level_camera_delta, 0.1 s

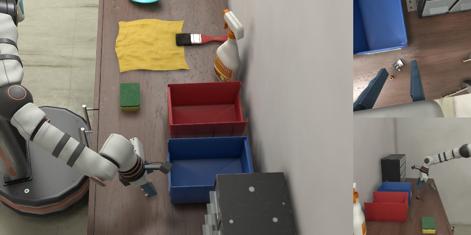R -34 1184 543, 38 92 -7, 17 -15 -97, 64. Camera 2091, 2 83 55, 100 -3 0

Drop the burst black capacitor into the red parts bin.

R501515501512493488500
